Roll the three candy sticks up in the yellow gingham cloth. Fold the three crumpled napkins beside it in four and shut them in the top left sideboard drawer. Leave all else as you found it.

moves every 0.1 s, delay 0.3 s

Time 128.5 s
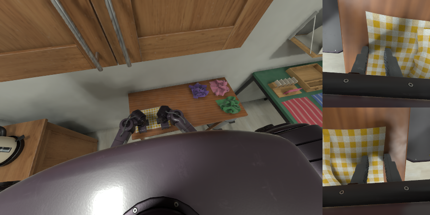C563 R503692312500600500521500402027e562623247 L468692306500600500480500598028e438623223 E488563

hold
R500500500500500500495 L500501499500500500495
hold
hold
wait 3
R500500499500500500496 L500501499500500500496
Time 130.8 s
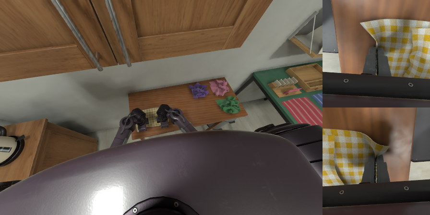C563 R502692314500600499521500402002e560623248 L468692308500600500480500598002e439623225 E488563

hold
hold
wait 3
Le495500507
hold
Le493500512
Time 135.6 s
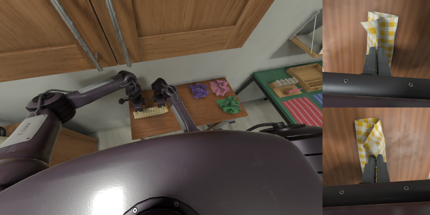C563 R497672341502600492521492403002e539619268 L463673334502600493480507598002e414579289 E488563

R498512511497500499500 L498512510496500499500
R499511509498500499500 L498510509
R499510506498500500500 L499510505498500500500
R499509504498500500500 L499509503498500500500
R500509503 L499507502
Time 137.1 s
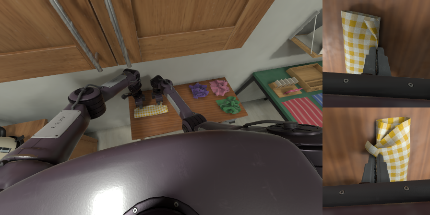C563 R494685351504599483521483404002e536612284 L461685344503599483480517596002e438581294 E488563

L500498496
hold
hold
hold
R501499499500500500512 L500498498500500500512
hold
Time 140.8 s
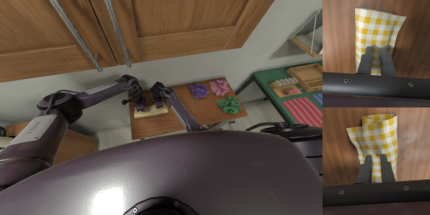C563 R494681344500600500521500402014e544620270 L464681338501600500480500598014e417581289 E488563

R500504501 L501504501
R500504500 L500503500
R500504500 L500503499
R500503500 L500504499
R500503499 L500503499
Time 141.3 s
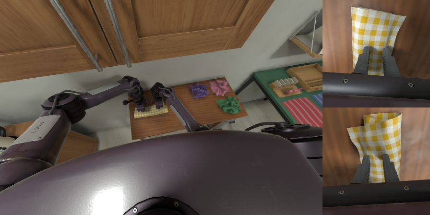C563 R494684345500600500521500402022e544619271 L464684339500600500480500598022e419582289 E488563

R501504499 L500503499
R501503499 L500502499
L500501499
R500500497 L501500497
R501500495 L501500495
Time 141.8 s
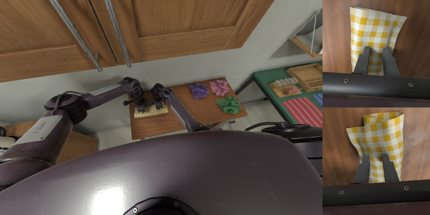C563 R493686345500600500521500402022e544619272 L464687339500600500480500598022e420583289 E488563

R502500493 L501499493
R502500491 L502499491
R502499489 L502500489
R503500488 L503500488
R503500487 L503500487
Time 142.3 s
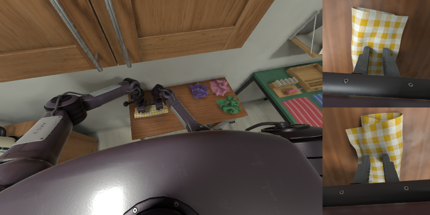C563 R494687343500600500521500402022e545620270 L464687337500600500480500598022e419584288 E488563

R503500485 L503500485
R503500483 L503500483
R504500483 L503499483e495500498
R503499489 L502499489
L501500496
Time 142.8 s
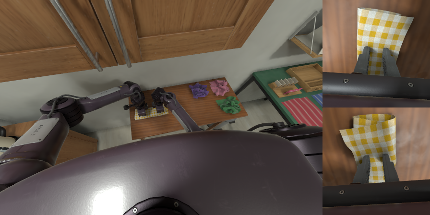C563 R495687338500600500521500402022e547621265 L466687331500600500480500598022e416585287 E488563

hold
hold
hold
hold
hold
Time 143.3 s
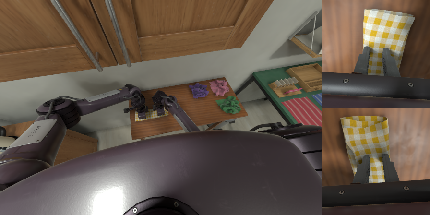C563 R496687333500600500521500402022e549622262 L466687327500600500480500598022e414585286 E488563

R500501499 L500500498
R500501498 L500501498
R501501497 L501501497
R502501495 L501501495
R502501492 L501501492
R502501490 L502501489
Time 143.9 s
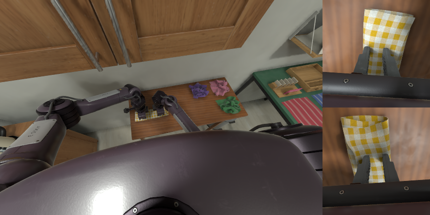C563 R496687333500600500521500402022e549622262 L466687327500600500480500598022e414585286 E488563

R503501488 L502501487
R503501486 L503500486
R503500484 L503500484
R504500483 L503500483
R503500488 L502500489
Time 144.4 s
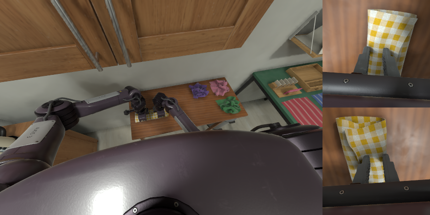C563 R497687329499600500521500402022e551623257 L467687322500600501480499598022e412586284 E488563

hold
hold
hold
hold
hold
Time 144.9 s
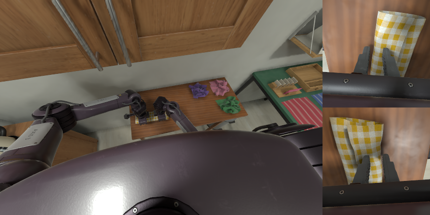C563 R498687324500600500521500402022e553623254 L468687318500600501480499598022e410586283 E488563

hold
hold
R501495500 L500495499
R501490500 L500491499
R500489500 L500490501
R499492501 L500491501
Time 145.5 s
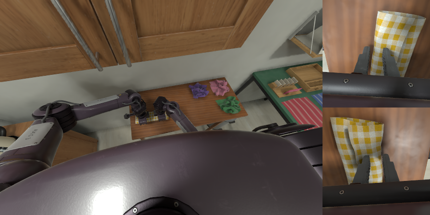C563 R498687324500600500521500402022e553623254 L468687317500600500480500598022e410586283 E488563

R499495504 L500494503
R499497507 L499497507
R498498512 L498499512
R497499516 L497499516
R496499520 L496499520
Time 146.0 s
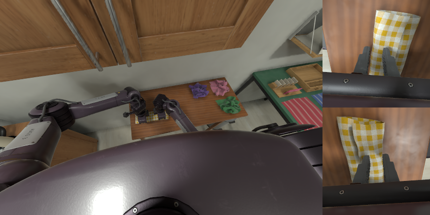C563 R498683326500600500521500402022e551623254 L468683319500600500480500598022e410585284 E488563

R496499521 L496498521
R497498513 L498498513
L500499504
hold
hold
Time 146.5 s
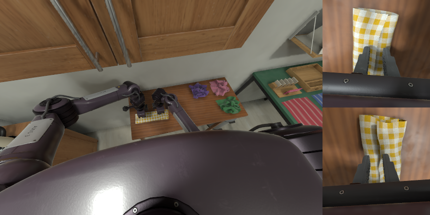C563 R496683335500600500521500402022e547622261 L466683328500600500480500598022e413583286 E488563

hold
R500500500
L500501500
L500501500
hold
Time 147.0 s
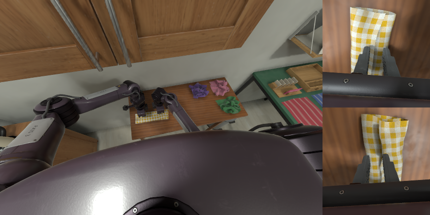C563 R496683335500600500521500402022e547622262 L466683329500600500480500598022e413583286 E488563

hold
R501502500 L500502502
R500505501 L499504504
R500505501 L499505504
R500505501 L500505503
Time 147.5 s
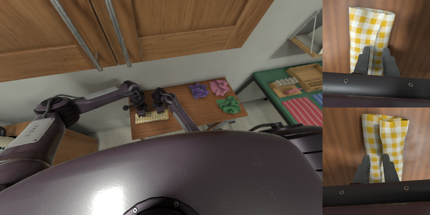C563 R496683335500600500521500402022e547622263 L466683330500600500480500598022e414583287 E488563

R500505500 L501505501
R500506499 L500505499
R501505498 L500504499
R501503499 L500503499
R501502497 L500502497
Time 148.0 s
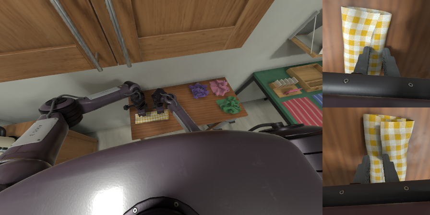C563 R495686336500600500521500402022e548622264 L466687331500600500480500598022e416585287 E488563

R501501495 L501502495
R502501494 L501502493
R502501492 L501502491
R503501491 L501502489
R503501490 L502502488e498500499
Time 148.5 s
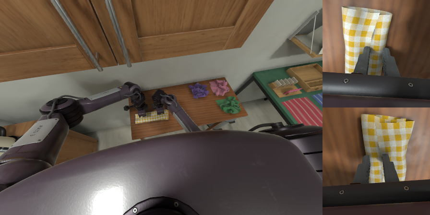C563 R496687335500600500521500402022e548622263 L466687330500600500480500598022e416585286 E488563

R503501488 L502503488
R503502488 L501503487
R502501488 L502502486
R503501486 L502503485
R503502485 L503503483
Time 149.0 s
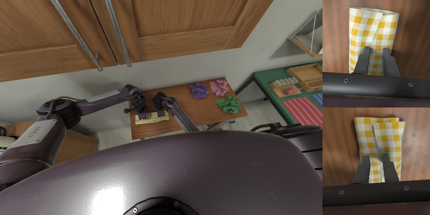C563 R497687330499600500521500402022e550623259 L467687325500600500480500598022e413585285 E488563

R505504483 L502505480
R504502485 L503503481
R504501484 L503503481
R504501481 L504502479
R504501479 L504502477
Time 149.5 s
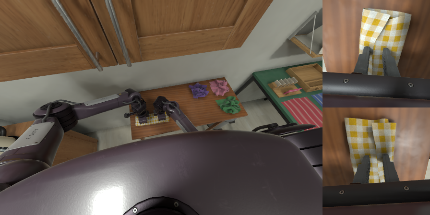C563 R498687323500600500521500402022e554623253 L469687317500600501480499598022e410587283 E488563

R504500480 L504501477
R504500481 L504500478
R503501487 L503500485
hold
hold
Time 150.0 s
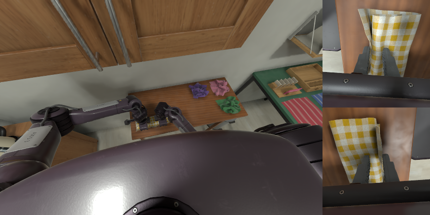C563 R500687313500600500521500402022e559623246 L471687306500600501480499598022e408589280 E488563

R501501499
L500501498
hold
R501496499 L500497498
R501491499 L500492499
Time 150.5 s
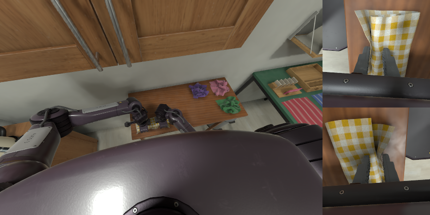C563 R500687312499600500521500402022e560623245 L471687305500600501480499598022e408589279 E488563

R500489500 L500489500
R499491501 L500490501e499493504
R499495503 L499494504
R499497507 L499497507
R498498512 L498499512
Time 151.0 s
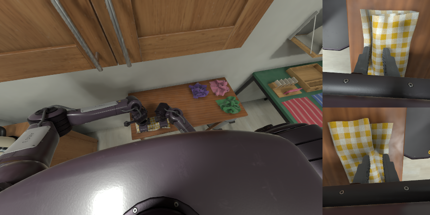C563 R501684312500600500521500402022e559623244 L471684305500600500480500598022e407588280 E488563

R497498516 L497499518
R496499520 L496499522
R495499523 L495499524
R496499516 L497499517
L499499506
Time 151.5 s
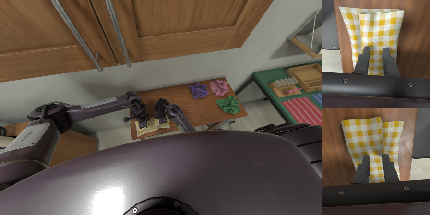C563 R499683320500600500521500402022e554623250 L469683313500600500480500598022e409586282 E488563

hold
hold
hold
hold
hold
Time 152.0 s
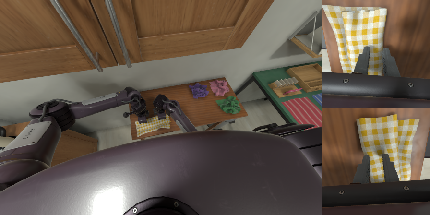C563 R498683324500600500521500402022e552623253 L468683318500600500480500598022e410585283 E488563

R500501500
hold
hold
R501499497500499500519 L501499495500499500519
R501500495500499500539 L503500491500498500539
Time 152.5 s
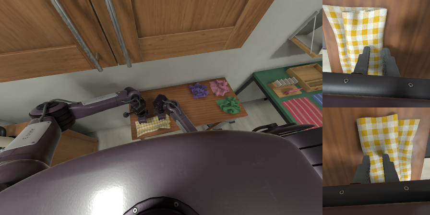C563 R498683324500600500521500402022e552623253 L468683318500600500480500598022e410585283 E488563

R501501494500498500500 L503500490500498500500
R500500495501498500540 L502500491500498500540
R500500496501498500537 L502500493500498500540
R501500497500498500540 L502500494500498500540
R501500498500498500528 L502500496500498500533
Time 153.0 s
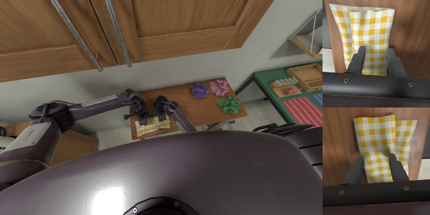C563 R498683322500600500523500403050e552623252 L469683315500600500477500597045e409586282 E488563

R500499498500498500500 L501500497500498500500
hold
R500500499
R501501499 L501500499
R501502499 L501502499
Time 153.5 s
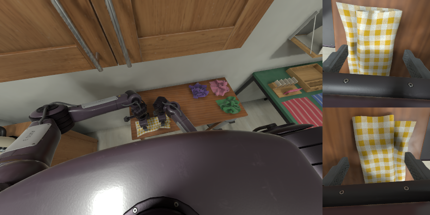C563 R498683321500600500527500404100e553623252 L470684313500600500473500596100e409587282 E488563

R501504499 L501504499
R500506500 L500506499
R500508500 L500508499
R500509499 L500509499
R500511498 L500511499
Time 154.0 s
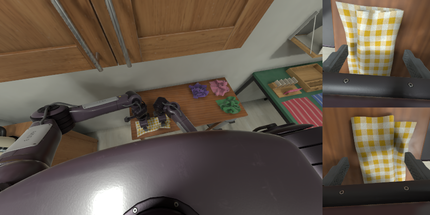C563 R498685321500600500527500404100e554623252 L470685313500600500473500596100e409587282 E488563

R500512499500500500500 L500512499
R501508499 L500507499
hold
hold
hold
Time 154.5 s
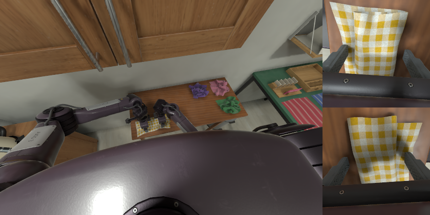C563 R498691321500600500527500404100e555623254 L470691313500600500474500596100e411590281 E488563

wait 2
R500499499 L501499500
hold
L501499499
R500499499
hold
R500499499500500500497 L500499499500500500497
R500499499500500500496
hold
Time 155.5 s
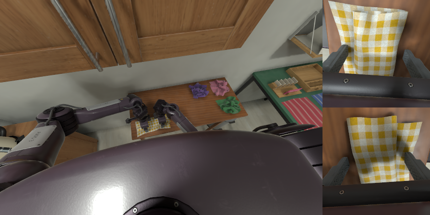C563 R498691321500600500527500404100e555623254 L470691313500600500474500596100e411590281 E488563

L500500499500500500496
hold
hold
R501500499500500500497 L501499499500500500497
L501499499500500500496
R501500499500500500497 L500499499501500500497
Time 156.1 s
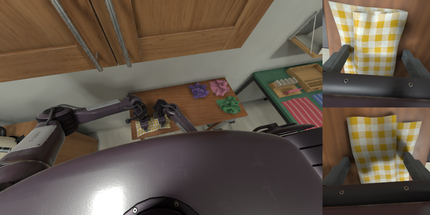C563 R498691321500600500527500404096e555623254 L470691313500600500474500596096e411590281 E488563

hold
R500499499
hold
R500499500500500500497 L500500500500500500497
hold
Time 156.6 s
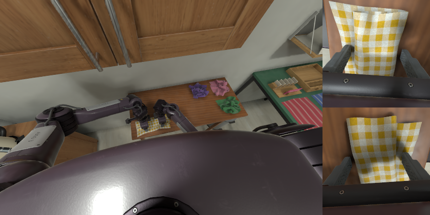C563 R498691321500600500527500404090e555623254 L470691313500600500474500596090e411590281 E488563

R500500499500500500497 L501499499500500500497
hold
hold
hold
R501499500501500500497 L500499499500500500497
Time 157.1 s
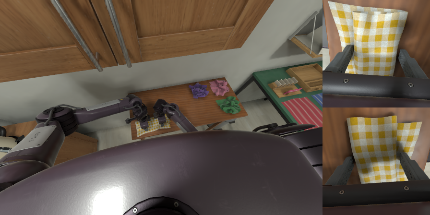C563 R498691321500600499527499404084e555623254 L470691313500600500474500596084e411590281 E488563

hold
R500499499500500500497 L500500500500500500497
hold
L500499499
hold
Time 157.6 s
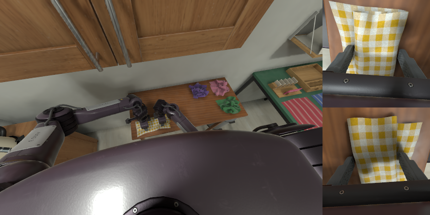C563 R498691321500600500527500404078e556623254 L470691313500600500474500596078e411590281 E488563

R500499499500500500497 L500499499500500500497
R500499499500500500496 L500500499500500500496
R501500499500500500497 L500500499500500500497
hold
L500499499500500500497
R500499499
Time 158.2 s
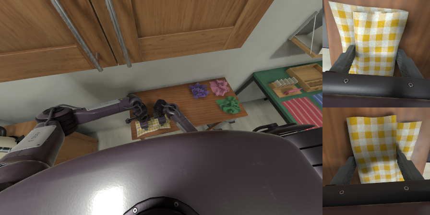C563 R498691321500600500527500404074e555623254 L470691313500600500474500596074e411590281 E488563

hold
hold
R500500499500500500497 L501499500500500501497
R500500499500500500496 L501499500500500501496
hold
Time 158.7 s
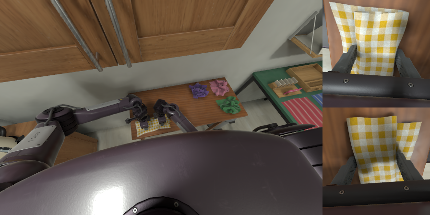C563 R498691321500600500527500404072e555623254 L470691313500600500474500596069e411590281 E488563

L500500499
hold
hold
hold
R501499500500500500497
